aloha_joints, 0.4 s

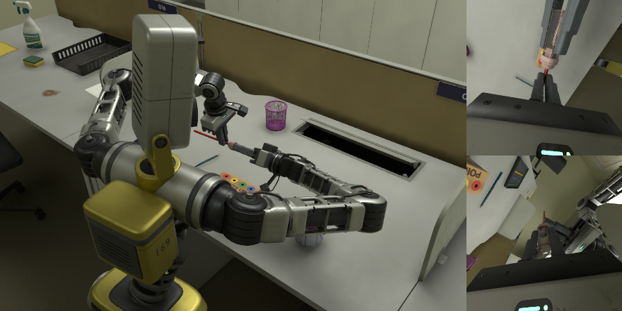R joints 73 42 -97 102 13 28 95, 428 36 220, 5 100 0, -79 4 61, 21. L joints 99 35 -88 109 90 -91 162, 430 100 229, 17 -1 -99, -98 5 -17, 5. Torso joints 364. Base. Camera -544 -606 1053, 66 46 -59, 54 -84 -4
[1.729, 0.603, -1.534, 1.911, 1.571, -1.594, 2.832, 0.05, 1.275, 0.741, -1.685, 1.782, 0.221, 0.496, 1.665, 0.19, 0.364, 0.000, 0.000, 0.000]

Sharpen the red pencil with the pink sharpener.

[1.727, 0.602, -1.533, 1.911, 1.572, -1.591, 2.833, 0.00, 1.128, 0.754, -1.489, 1.782, -0.093, 0.499, 1.043, 0.11, 0.364, 0.000, 0.000, 0.000]
